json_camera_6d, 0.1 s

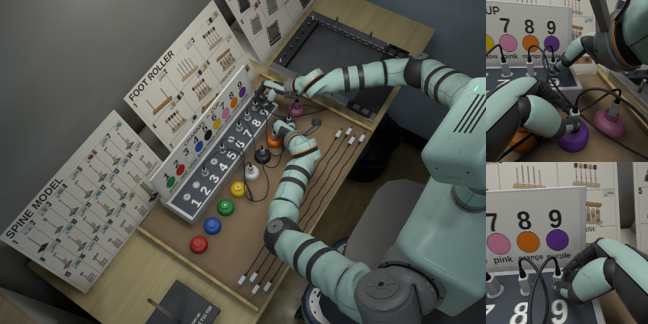R 44 -181 1420, -59 66 47, -53 -75 38, 0, tips 12 30 103, 14 49 105, 6 38 52. L 142 -127 1413, 33 -33 89, 92 33 -22, 0, tips 13 -32 104, 14 -50 105, 5 -38 52. Base. Camera 1273, -5 -44 -90
{"right": {"position": [0.044, -0.181, 1.420], "rotation": [-0.606, 0.024, -0.795, -0.535, -0.752, 0.385], "gripper": 0.000, "thumb": [0.012, 0.030, 0.103], "index": [0.014, 0.049, 0.105], "middle": [0.006, 0.038, 0.052]}, "left": {"position": [0.142, -0.127, 1.413], "rotation": [0.224, -0.884, -0.409, 0.918, 0.333, -0.217], "gripper": 0.000, "thumb": [0.013, -0.032, 0.104], "index": [0.014, -0.050, 0.105], "middle": [0.005, -0.038, 0.052]}, "base": [0.000, 0.000, 0.000]}

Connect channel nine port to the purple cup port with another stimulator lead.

{"right": {"position": [0.043, -0.182, 1.419], "rotation": [-0.605, 0.024, -0.796, -0.536, -0.751, 0.385], "gripper": 0.000, "thumb": [0.012, 0.029, 0.103], "index": [0.014, 0.050, 0.105], "middle": [0.006, 0.038, 0.052]}, "left": {"position": [0.142, -0.127, 1.413], "rotation": [0.223, -0.885, -0.410, 0.918, 0.332, -0.218], "gripper": 0.000, "thumb": [0.014, -0.034, 0.102], "index": [0.014, -0.045, 0.103], "middle": [0.005, -0.037, 0.056]}, "base": [0.000, 0.000, 0.000]}
